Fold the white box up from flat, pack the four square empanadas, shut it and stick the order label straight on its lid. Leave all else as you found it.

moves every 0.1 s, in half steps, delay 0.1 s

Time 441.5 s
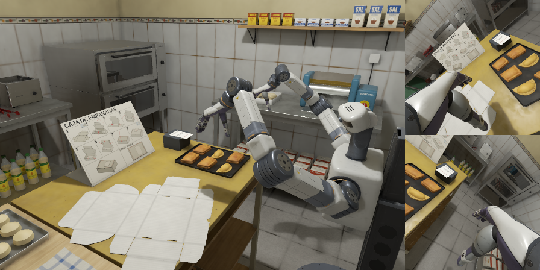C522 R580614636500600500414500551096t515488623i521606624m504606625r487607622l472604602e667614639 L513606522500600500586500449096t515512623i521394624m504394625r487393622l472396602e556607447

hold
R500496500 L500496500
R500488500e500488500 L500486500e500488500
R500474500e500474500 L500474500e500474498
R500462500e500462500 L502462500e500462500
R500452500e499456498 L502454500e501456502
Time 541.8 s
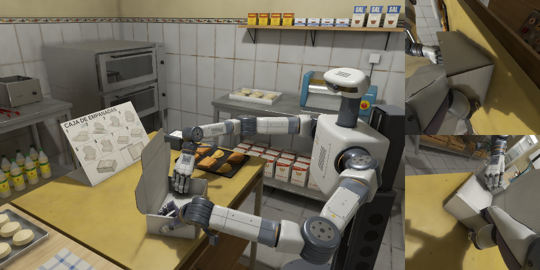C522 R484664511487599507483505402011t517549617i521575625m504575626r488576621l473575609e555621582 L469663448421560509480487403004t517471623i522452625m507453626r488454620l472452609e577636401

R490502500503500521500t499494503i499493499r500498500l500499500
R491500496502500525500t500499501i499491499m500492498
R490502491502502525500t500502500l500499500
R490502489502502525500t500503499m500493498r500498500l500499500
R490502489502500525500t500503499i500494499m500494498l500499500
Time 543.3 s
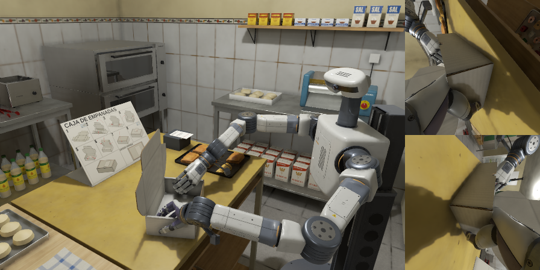C522 R479663507425564516481501402008t520540623i521562624m504563624r488570621l473572609e557623594 L468663447420560506482486403004t518473623i522453624m507455625r488455620l472452609e577636401

R495538503523496514500t497512496i500498499m500498499r500499500
R496538509529496509500r500499500
R495538513531496507500
R495538513524498510500m500498500r500499500
Re501510504
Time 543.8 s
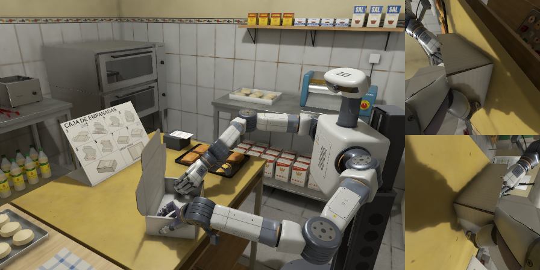C522 R479663508425561525483518403006t519543622i521565624m504563624r488568621l473571609e556618590 L468663447421560506482486403004t518473623i522453625m507455625r488455620l472452609e577636401

R494534507501498513500r500499500
R491532502488498516500i500495499
R492530500486498515500r500499500
hold
hold
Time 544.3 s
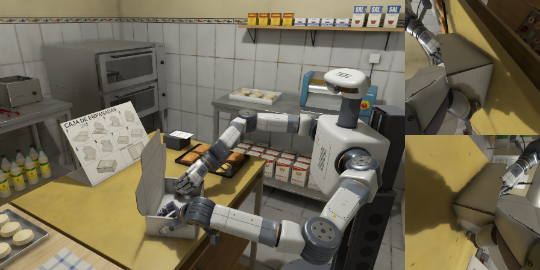C522 R479663507424562521481510402006t518541623i521563624m504562624r488567621l473571609e556620592 L468663447421560506482486403004t518473623i522453625m507455625r488455620l472452609e577636401

Rr500499500
Rm500498499
R493526504t499512495i500497499 L496524501
R493520504r500499500 L496518501
R496514509 L500514508
R506510520501498513500 L506510518502504509500
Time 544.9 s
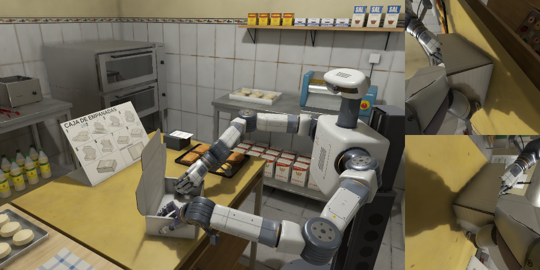C522 R480662507424561522481511402006t518542623i521563624m504562624r488565621l473571609e557619592 L469663447420560506482486403004t518473623i522453624m507455625r488455620l472452609e577636400

R518510535502500511500r500499500 L518510535e515504487
R533510551502500509500t498511496 L529510552501506506500e518502486
R541510561500500508500 L537510562501508506500e515502487
R542512564500502508500m500497499 L538512565
R543512562r500499500 L539512563501506504500
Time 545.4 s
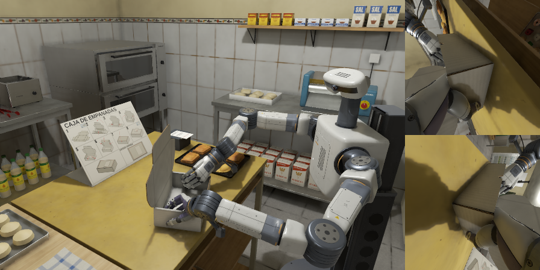C522 R488662519423559525477511403006t518542623i521563624m504562624r488565621l473571609e561620606 L476662459419558509479486403004t517473623i522453624m507455625r488455620l472452609e580635398

R543512560501500504500 L539514561501508502500
R543514562501502504500i500496499 L539514563501508502500
R543512562501502506500 L538514565
R534512549501500506500r500499500 L531512551501506502500
R516512528 L518512529
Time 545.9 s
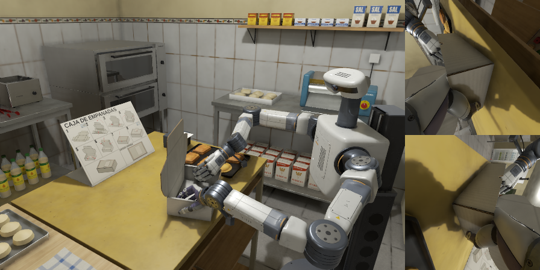C522 R500662533424559527474511404006t518542623i521563624m504562624r488564621l473571609e568621620 L485662474420558512475486404004t517473623i522453624m507455625r488455620l472452609e580635398

hold
hold
R497508505t499509497i500497500 L501508504t500483496i498511496m498505497
R497506505t500503499i500499500m500499500 L501506504t500494499i499504499m499502499
R497504505t500499500i500501500m500501500r500501500l500501500 L501504504t500501500i500499500m500499500r500499500l500499500
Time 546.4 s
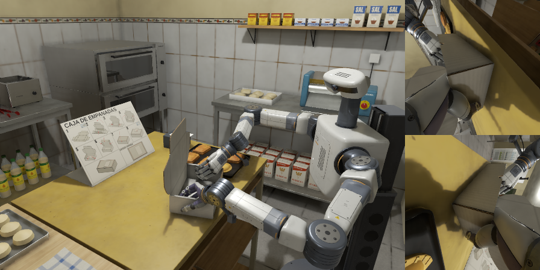C522 R500662534424559527474511404007t519541623i521563624m504562624r488563621l473571609e569621621 L485662475420558513475487404005t518474623i523453624m505455625r488455620l472452609e580636398

Rt500497500i500503500m500503500r500504500l500504500 Lt500502499i499497501m502497500r500496500l500496500
R497504505t499495500i500505500m500506500r500506500l500506500 Lt500504499i500495501m502494500r500494500l499495500
R499502504t497476501i500518501m500517501r500517500l500516500 L502498500t498514500i500474500m503476501r498475501l499476501
R506482501t497465501i500527501m500523501r500523501l500519498e502484507 L511470498t498526500i498458498m501467502r499470502l499468501
R513456499t497471501i500521501r500518501l500513499 L520438494t497535499i499459497m500468501r500466502l501470501
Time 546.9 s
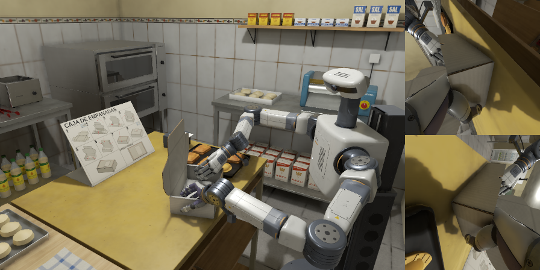C522 R501661534423558527475511404043t517521625i521580626m504578625r488579622l473587609e569620621 L486660475420558513475486404040t517488624i522433626m509434626r486434621l471431611e581635397

R520428493500500502500i500509500m500511500r500511500l500503500 L521424489505498495500t498519500i499480499m498479499l499480498
R524420487495504497500 L517432479510492484500t499501501i499494501m499492499r501487500l502491498e504468491
R514442485480514481500m500502500l500499500 L503458470519482465500t500488501m498494499e499470496
R499468487467524467500 L492482465526476451500t500489501m497496500
R492484490460528460500 L488496462530474443500t500493500
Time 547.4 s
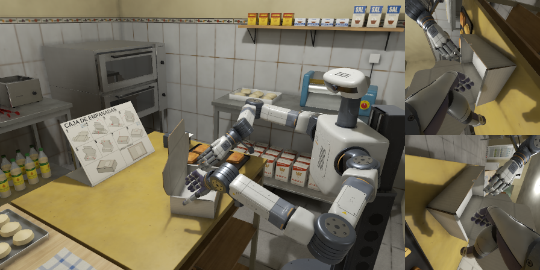C522 R505645531433570525466501406070t515505625i521589626m504589625r488590622l473589609e569612620 L489647469433573513485504401072t515498624i521411625m506412626r488411622l473411609e581628395

R492488490456530459500l499503499 L489496460532472442500
R495488488456530459500 L491496459532472442500
R495488488456530459500 L493496461530472443500
R492490490456530459500e496506493 L493496461530472443500
R490494489458530459500 L493498461530474443500e487494511
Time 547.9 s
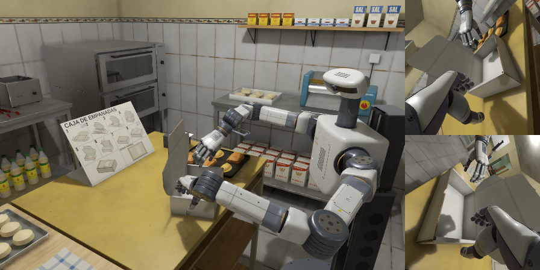C522 R504643527471596505439485422070t515505625i521589626m504589625r488590622l473589609e567614618 L489646459474593526520532407070t515496624i521411626m504410626r488411622l473411609e578627398

R492492490458530459500 L495496462530474443500e487492511
R495496488458530461500 L494494464530472443500e487492511
R495500486465534467500 L496492466530472443500
R494502482474540471500 L493492468530472441500
R496504472494550482500 L492494473530474443500
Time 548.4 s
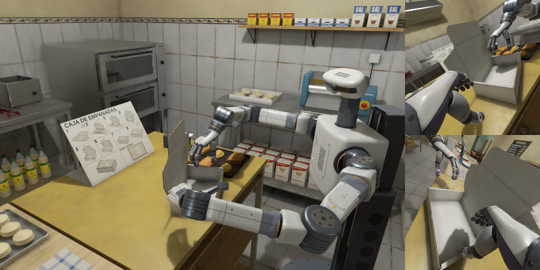C522 R504642523500597476414488451070t515505625i521589626m504589625r488590622l473589609e566618616 L489644450513585551560535428070t515496624i521411626m504410626r488411622l473411609e574626401

R496508464514558491500 L487494476529470447500
R498510458523562497500 L483494486521456464500
R498512458525562498500 L477494492511440480500
R499512461525562498500 L469492501503432486500e560486446
R498510465523558497500 L465494510502434490500
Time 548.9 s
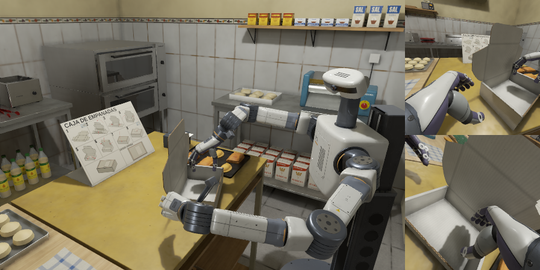C522 R503645513497600493400497503070t515505625i521589626m504589625r488590622l473589609e558609595 L483642448509570571592521468070t515496624i521411626m504410626r488410622l473411609e581626396

R497506477517538498500 L474496512501458496500
hold
hold
hold
L502500500500500500500
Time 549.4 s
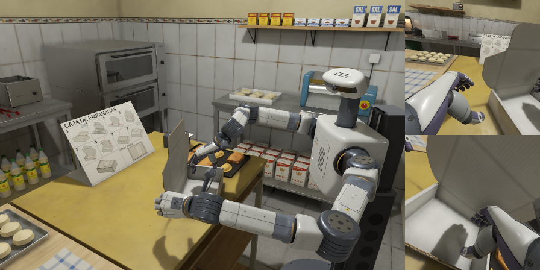C522 R503646511497600501402497520070t515505625i521589626m504589625r488590622l473589609e556606584 L479641449497569572597520486070t515496624i521411626m504410626r488410622l473411609e583624393

hold
R502500500
R504500501 L500500500
hold
hold
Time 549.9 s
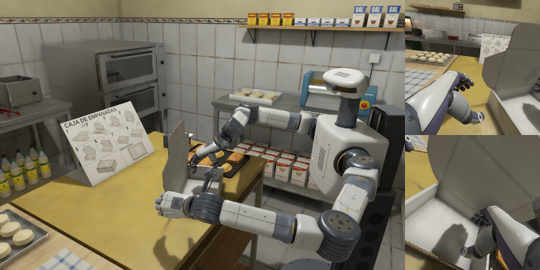C522 R503646511497600501402497519070t515505625i521589626m504589625r488590622l473589609e556606585 L479641449497569572597519486070t515496624i521411626m504410626r488410622l473411609e584624393

R500506498 L498500501500498500500
R499542498 L482498514500486498500
R497580495e495536497 L471496528502478499500
R495590497e496540499 L475496537502482499500
R497576495 L489500538500490498500
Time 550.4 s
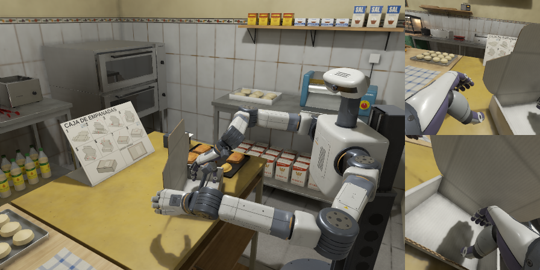C522 R503659510497600501402497519070t515505625i521589626m504589625r488590622l473589609e555612584 L475641454489568572598518497070t515496624i521411626m504410626r488410622l473411609e582623394

R500558498 L501500539
R500540498 L511500540
R500526500 L521498532
R502530500 L530500522
Rt501500500 L536502511
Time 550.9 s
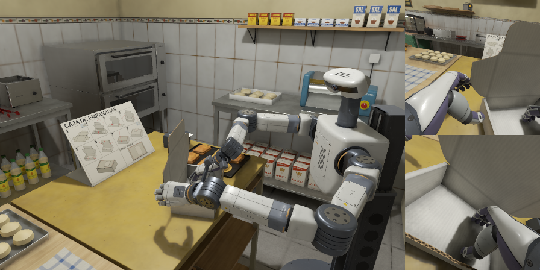C522 R503666510498600500402498519070t514505624i521589626m504589625r488590622l473589609e555617584 L479640463488569572598518499070t515496624i521410625m504410626r488410622l473411609e583621394

L543498508
L542492512i501501500
Re498510500 L540486522i501503500e524482485
R501528502t502501500 L533482535i501505500
L527484541i501506500m500501499
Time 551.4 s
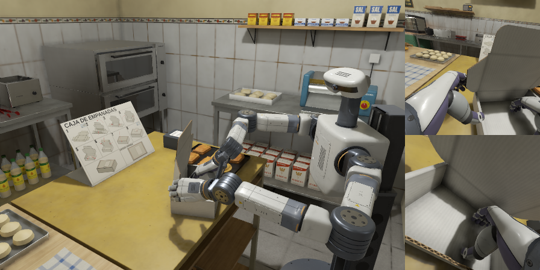C522 R503666509498600500402499519070t514504624i521589626m504589625r488590622l473589609e555617584 L490637467488569572598518500072t515496624i520407625m504410626r488410622l473411609e589617389

Rt503501501 L519492548i502507501
Rm501501501 L511496548i503507501
L504500536i503507501
Rt503501501 Li503506501
Rt503501501m500501500
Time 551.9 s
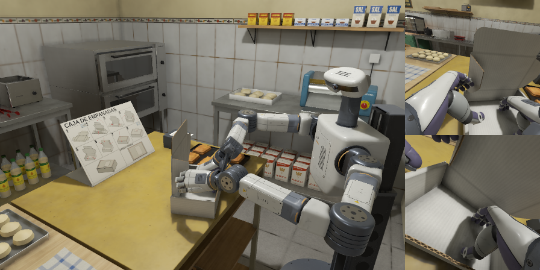C522 R503666510498600499402498519070t515504624i521589626m505589625r488590622l473590609e555617584 L493636475488568572598518499068t515495624i521414626m504411625r488410622l473411609e588616390

hold
L496502501500500500500i501500500
hold
Li501499500
Rt503500500 L494504501i500498500
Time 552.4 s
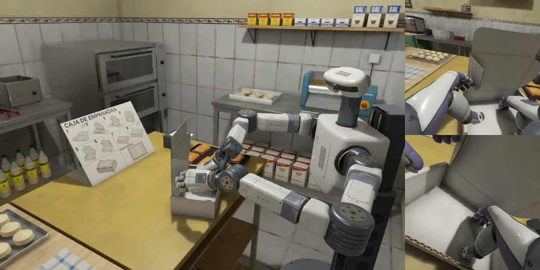C522 R503666510499600499402499519070t515504625i521589626m504589625r488590622l473590609e555617584 L493636476488568572598518500068t515495624i522414626m504411625r488410622l473411609e588616390

Rm499502500 L495504497
L492506473i500497499
L496506450498502500500i500497499
Rt503500501 L524500452488502499500i500497499
L555494468476504498500i500498500
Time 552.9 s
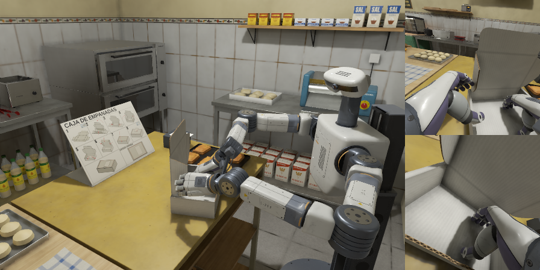C522 R503666510499600499402499519071t515504624i521589626m504590625r488590622l473590609e555617584 L495636468488571569598518498070t515495624i522410625m504411625r488410622l473411609e592617387

R502522500t504501501m500501501 L562492492469506499500
R502510500 L547496509466506498500e511472496
R500484502503500505500e501484502 L526502529466506496500i499501500e480468514
R501452504502500507500t501502500i500499500m500499500e503466505 L510502544466504496500e459472525
R502414507t498507500i500496500m500498499e504450507 L504502550466504498500
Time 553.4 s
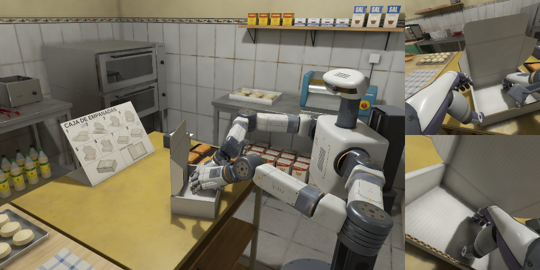C522 R503660510497600501402497519069t518506625i521588626m504590626r488590622l473590609e555614585 L506636472493590543598514488070t515495624i521410625m504411625r488410622l473411609e592611387

R509398513501500506500t498512499i500494500m500496499e507446512 L506502553465504500500
R511404531491502510500t498497500i500502500m500499500 L504504552465504500500
R514426553480502514500i500504500 L501510549466502498500
R519450583467502517500t499491500 L487520553467502498500
R525470603458504521500 L477532554470502497500
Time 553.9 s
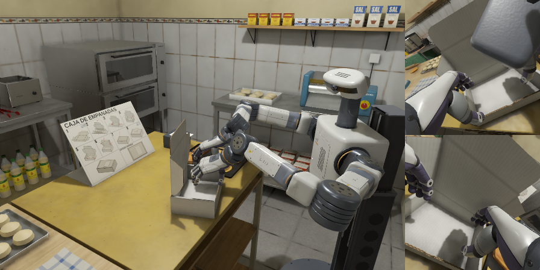C522 R506640521486598487403489521069t515505625i521589626m504589625r488590622l473590609e560607601 L506639483494598517598509483070t515495624i521410625m504411625r488410622l473411609e577603400

R526482613451504523500e577546660 L469548552474502496500
R523490610451504525500e595552652 L467560544478502497500
R511504610452504521500e607560637 L475576529486500499500
R494516603453504517500e608562608 L488580516e484514517
R465520584462504514500e582550569 L496578507500500500500e487532509
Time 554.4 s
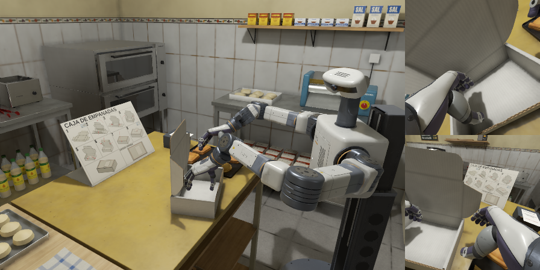C522 R508639551465576446408482533070t515504625i521589626m504589626r488590622l473590609e585621638 L499658492497600500598503481070t515495624i521410625m504411625r488410622l473411609e566604413

R441516556471504510500e541532528 L499562506e491536504
R428514518482502506500e493520494 L498552500e493526502
R430510485491502502500 L499538498
R457504455 L500526498
R490502440 L502530499
